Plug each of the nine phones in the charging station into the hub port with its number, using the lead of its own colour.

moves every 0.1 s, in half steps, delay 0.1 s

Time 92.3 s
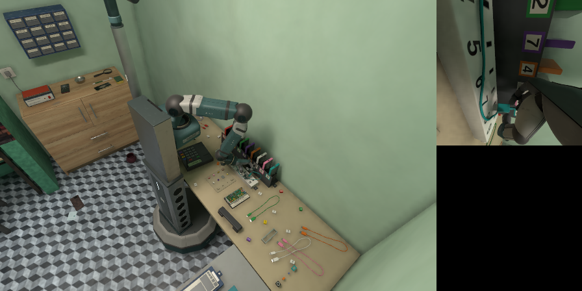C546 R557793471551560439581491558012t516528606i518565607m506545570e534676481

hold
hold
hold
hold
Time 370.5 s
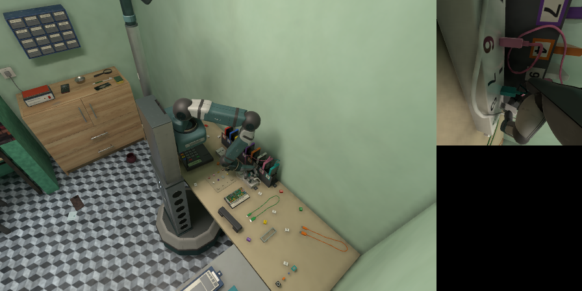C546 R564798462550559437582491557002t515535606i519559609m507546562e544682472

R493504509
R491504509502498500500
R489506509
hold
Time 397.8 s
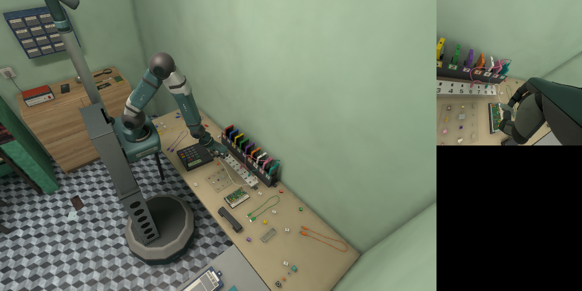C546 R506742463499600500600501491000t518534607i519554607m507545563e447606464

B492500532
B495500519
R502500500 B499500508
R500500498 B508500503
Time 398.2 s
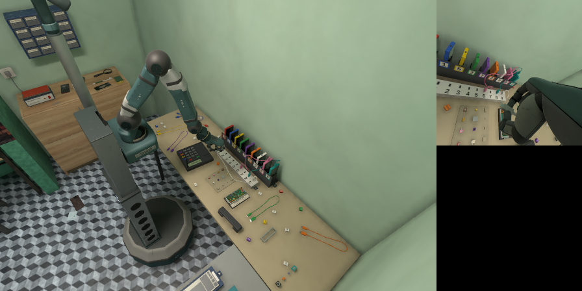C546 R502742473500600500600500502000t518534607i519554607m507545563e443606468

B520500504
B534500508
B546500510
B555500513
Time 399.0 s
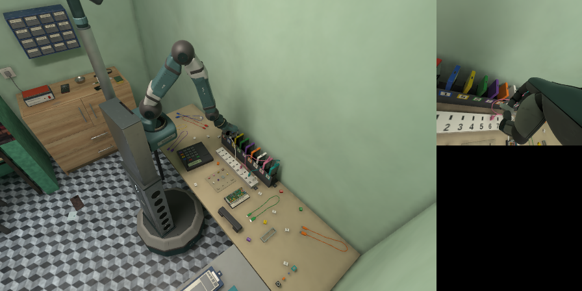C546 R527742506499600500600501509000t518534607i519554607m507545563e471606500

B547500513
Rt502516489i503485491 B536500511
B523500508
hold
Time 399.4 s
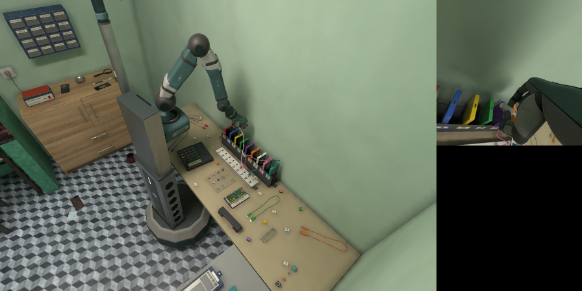C546 R540742524499600500599501513000t518534606i519554607m507545563e482606513

R498498496
hold
hold
Rt502514492
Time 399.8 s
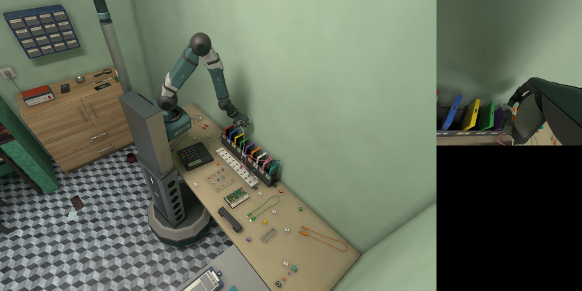C546 R540742524500600500599500513000t518535605i519555608m507545563e482606513

hold
hold
hold
hold
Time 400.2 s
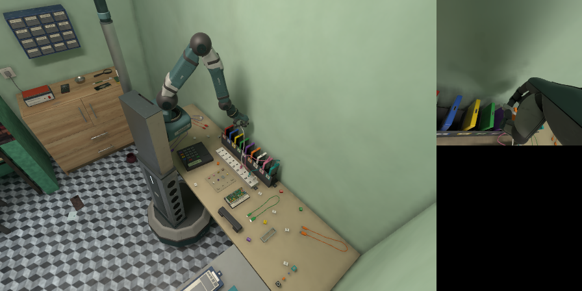C546 R540742524500600500599500513000t518535605i519555609m507545563e482606513

R494500481493494493500i504483488
R490500459484486486500
R494500442476480480500
R505502433467476477500
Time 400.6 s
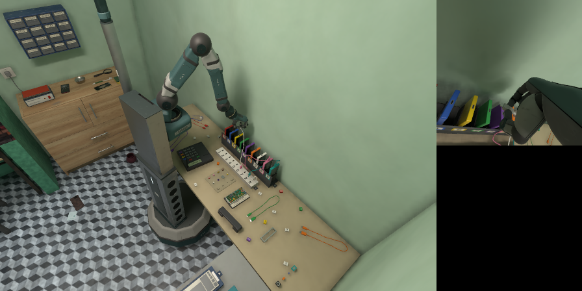C546 R539742520505600494598496518000t518535605i519555608m507545563e483606512

R519502428461474474500
R530500426457476474500
R543500427455476477500
R553502426451478477500
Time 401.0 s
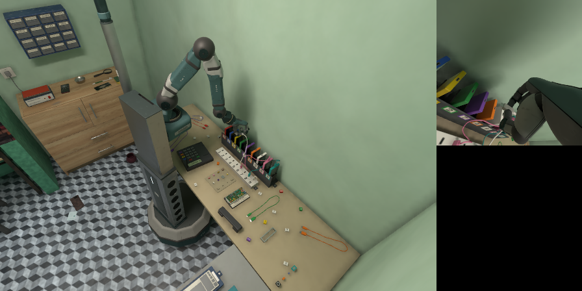C546 R543742505526592470592487538000t518535605i519555608m507545563e487609506

R563502425449480477500
R573502426450482479500t501513493
R580512437454486485500
R580528453465488488500
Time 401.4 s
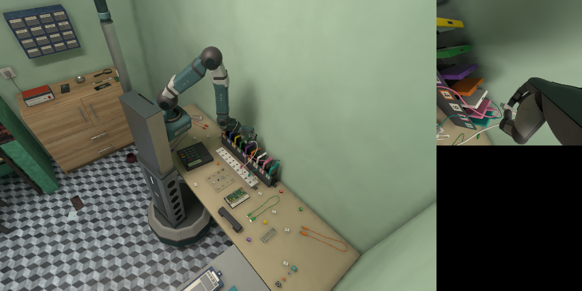C546 R558741488545570445582491556000t518535605i519555608m507545563e496617500

R565554487479490492500i504483487
R548574517492492497500
R533572527500494500500
R525560526500494500500
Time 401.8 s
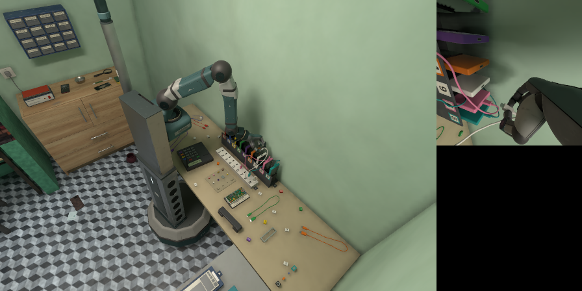C546 R572751483554557438577497563000t517535605i519555608m507545563e507632498

R518544518
R511532513
R507520509502498500500
R503508508
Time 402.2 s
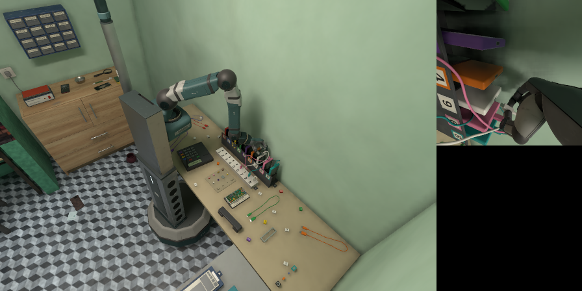C546 R577762487556557439575497566000t517535605i519555608m507545563e513643499

R500504504
hold
hold
hold
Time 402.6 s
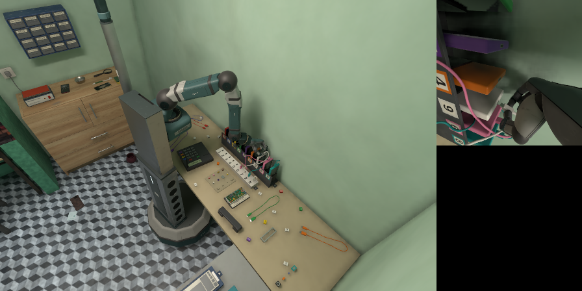C546 R577763488556557440575496566000t517535605i519555608m507545563e514644500

hold
R505500493507504493500
R509504487513510487500
R507512487511508489500
R503516494505504493500
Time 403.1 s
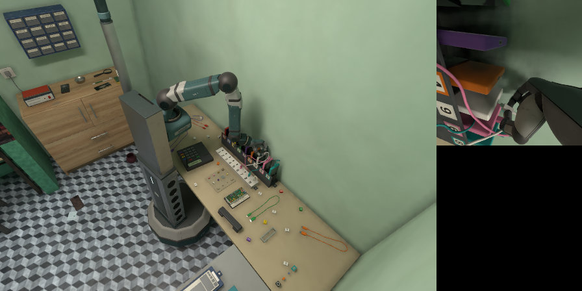C546 R578764486556557440577489563000t517535605i519555608m507545563e514646499

R496510504502500496500
R489502513500498498500
R488498515500498500500
R489500513500498500500t502513493i504482486
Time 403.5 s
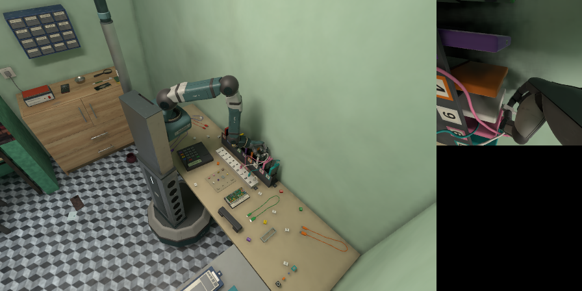C546 R578766487558556441577485562000t516535606i519555608m507545563e516649499

R491500509
hold
R492494505
R492488505
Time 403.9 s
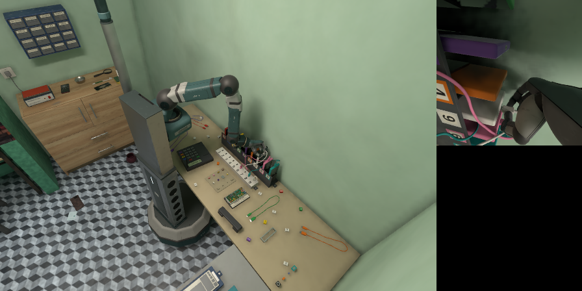C546 R577766488559556442577484562000t515534607i519555608m507545563e516649499

R493486507495496507500
R495488509489494513500
R500492504491494511500t504514493i504484488
hold
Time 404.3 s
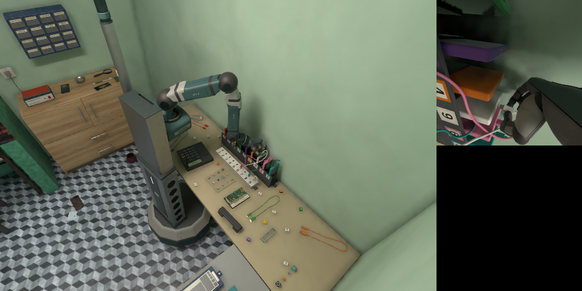C546 R576763489558556441576491565000t516534606i519554607m507545563e514645500

R500498502
R500498502
hold
hold
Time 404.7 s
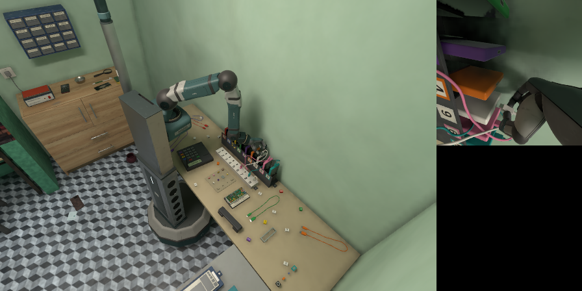C546 R576763489557557441575493566001t517534607i519554607m507545563e514644501

hold
Rt503515491
hold
hold
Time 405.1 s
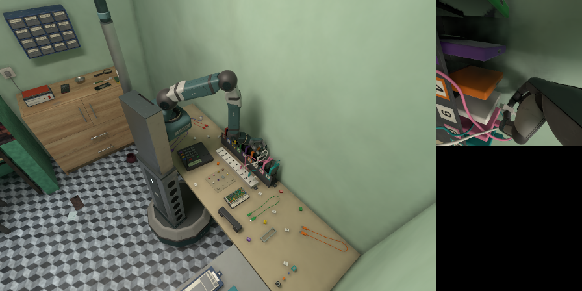C546 R576763489557557441575493566001t518533607i519554606m507545563e514644501

R502504496
R505506493
R506506495500500500500
R504508496
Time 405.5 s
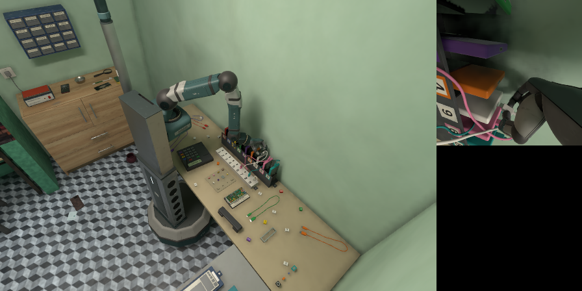C546 R577764488557557440575493565001t518533607i519554606m507545563e514645500

R500508498500500500500
R498506500
R498506500t501516491i503485490
hold
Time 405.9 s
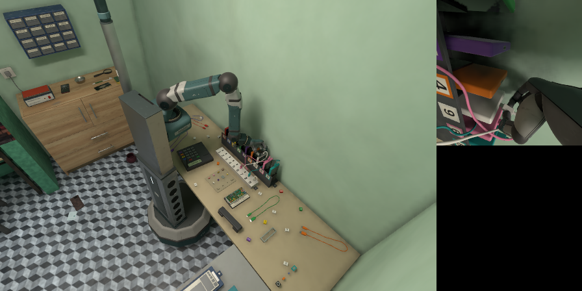C546 R577765488557557440575493565001t518533607i519554606m507545563e514646500

R496504502
R492504503
R490504501
R492504501
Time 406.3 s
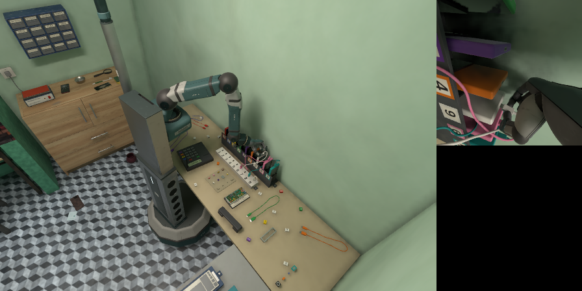C546 R577765488557556440575493565001t517534607i519554607m507545563e515646500

hold
R494504503
hold
hold
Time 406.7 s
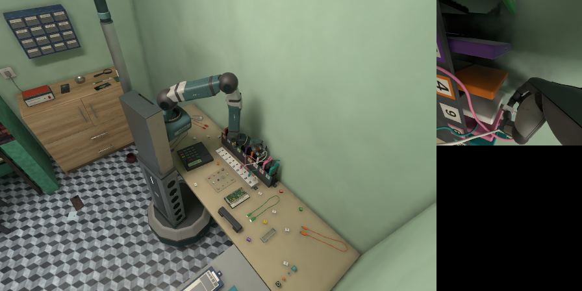C546 R577765488557556440575493565000t517534607i519554607m507545563e515646500

R494504503502500498500
R494504503504502496500
R494506505506502495500
R493506507508502495500
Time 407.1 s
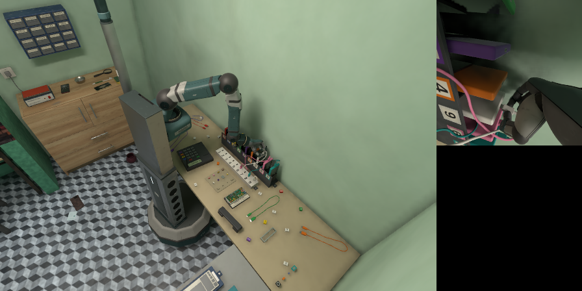C546 R577765489558556441576489564000t516534607i519554607m507545563e515648500

hold
hold
R492506503500500500500
hold
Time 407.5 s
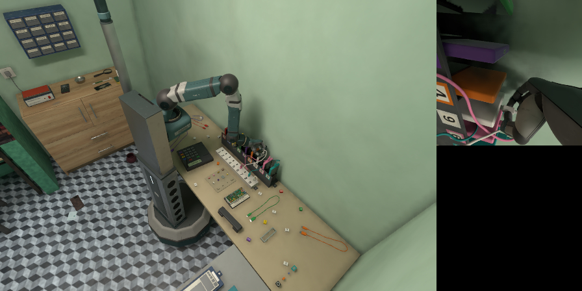C546 R576765489559556442576486563000t515534607i519554607m507545563e515648500

hold
R494506503502500498500t505517489i504483487
R494506501504502496500t505519488i504482486
R494506503504502496500
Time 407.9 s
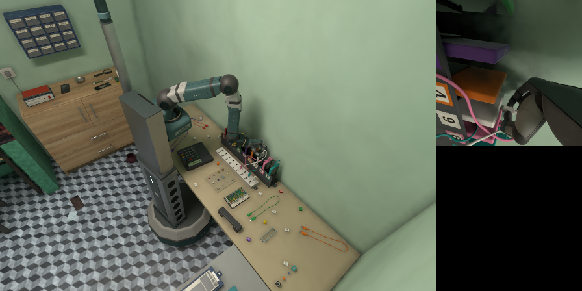C546 R576765489560555442576484563000t515534607i519554607m507545563e516649500

R494506505506502497500t506519488
R494506503517506508500
R496508500524510516500
R494508503504502504500
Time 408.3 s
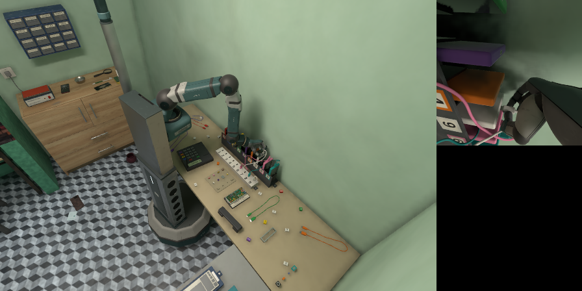C546 R576766489556561445579481559000t515535606i519554607m507545563e515649500

R491508507480492486500
R491510507465488474500
R490512505465488472500
R494512503493498495500
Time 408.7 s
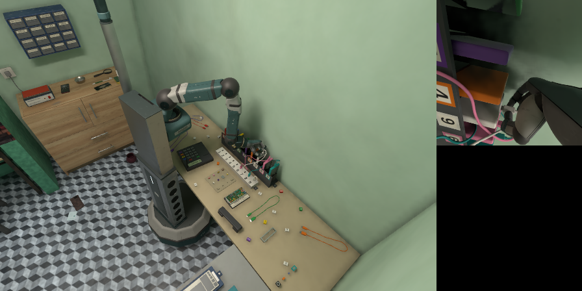C546 R576765489566545440573481566000t515535606i519554607m507545563e517653500

R496510500520506520500
R496508500520506520500t505518489
R494510501
hold
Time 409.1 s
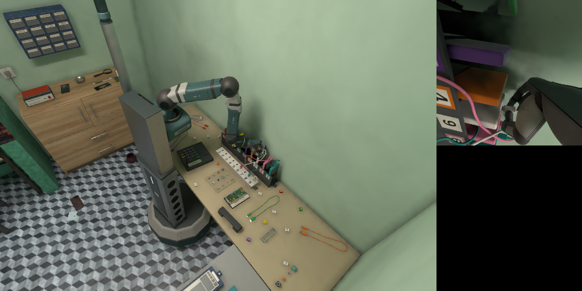C546 R576766489561554442576481562000t514536605i519555607m507545563e516652500

hold
R496510500484494486500t507519488i505479485
R498510500471492475500t507520487i505478484
R498510500493498495500
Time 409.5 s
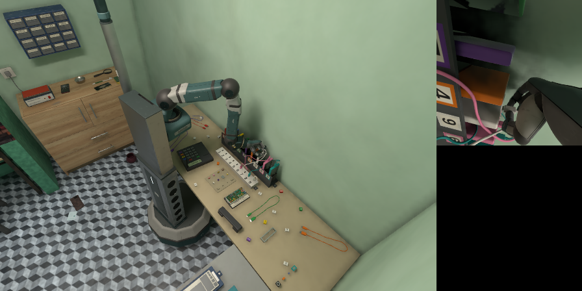C546 R576766489566545440573480566000t514536605i519555607m507545563e517654500

R498508500525508524500
R498508496538514534500
R496508496535516530500
R496508498513506511500
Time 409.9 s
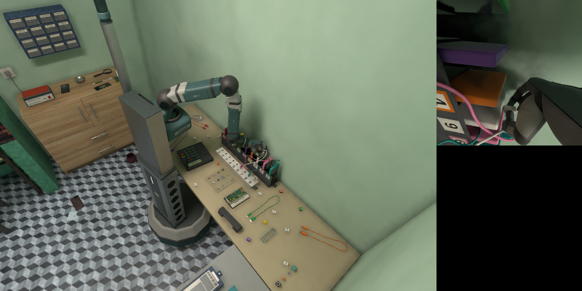C546 R576767489556562445579480558000t513537604i519555608m507545563e516650500

R494508501489494493500
R494508503481492488500
R492510503485492490500
R494510503491496493500
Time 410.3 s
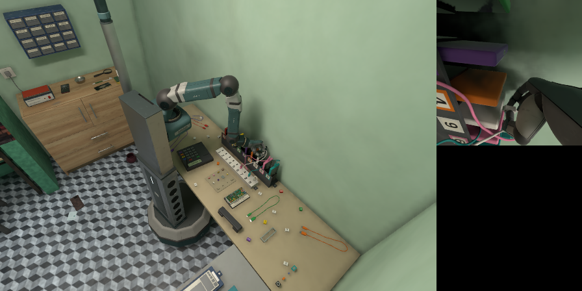C546 R576766489560556443577480561000t514537604i519555608m507545563e516651500

R494510501496498498500
Ri505478482
hold
R496508500498498498500
R496510502482494486500
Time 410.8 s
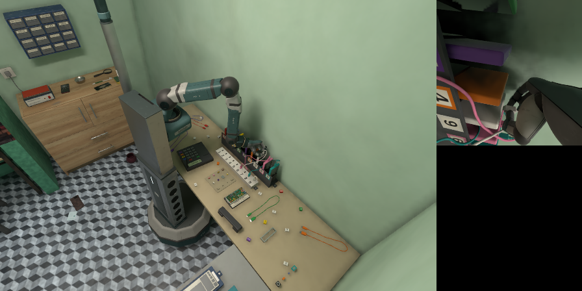C546 R576766489561554442576481562000t514537604i519555608m507545563e516652500

R498512502471492477500
R496512502493498495500
R496512500524506522500t507518489i505478483
R498510496538514532500
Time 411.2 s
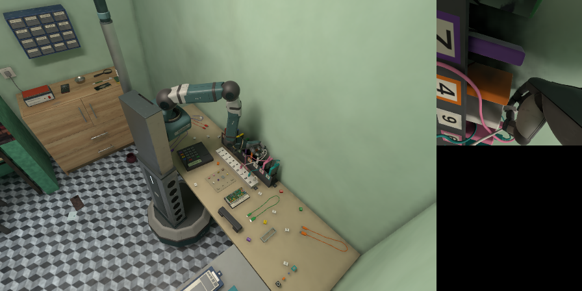C546 R577766489567543440572480566000t513537604i519555607m507545563e518657500

R496510496535516530500
R496510498513506513500
R496512500489496495500
R494514501481492488500
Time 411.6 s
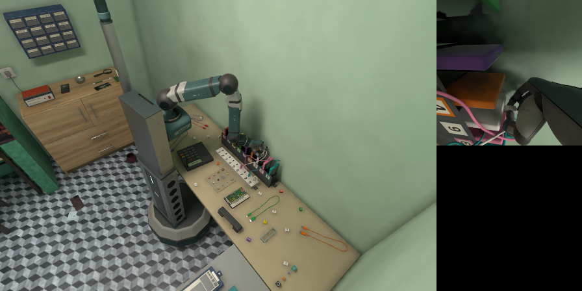C546 R576767489553565446580480556000t513537604i519555607m507545563e515648499

R494514503483492490500
R494514501489496495500
hold
hold
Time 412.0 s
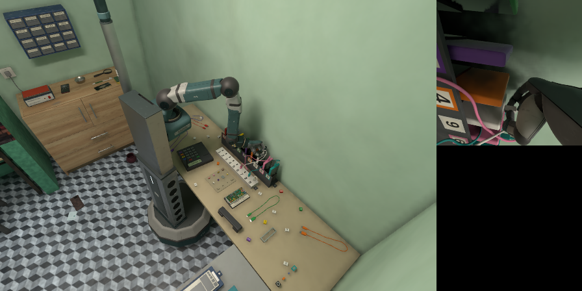C546 R576767489561555442576481562000t513537604i519556607m507545563e517653500

R498504500t506515493i504482489
R498498500t502505498i501493497
R500498500t500499500i500501500
R500498500t499497500i500502499
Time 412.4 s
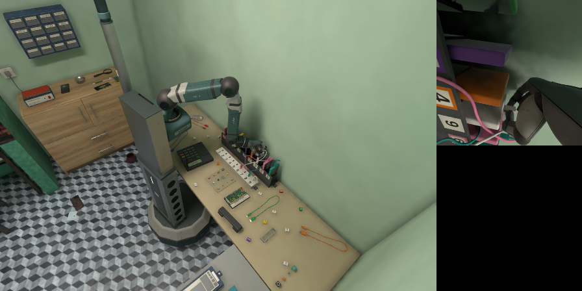C546 R576767489560555442576481562000t514536605i519556608m507545563e516652500

R500486498t499495501i500504499
R500474498t502494500i500506499m500499505
R498470496t503495501i499506500m500498507
R498474496t504499501i499503500m500498507
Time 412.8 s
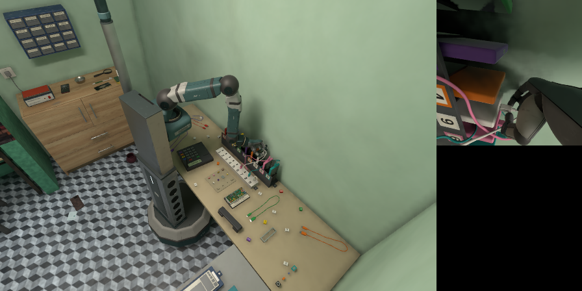C546 R576764489560555442576481562006t513531605i518561608m507544564e515649500

R498486498m500500506
Ri500499500m500501505
R500500500t501501500
hold
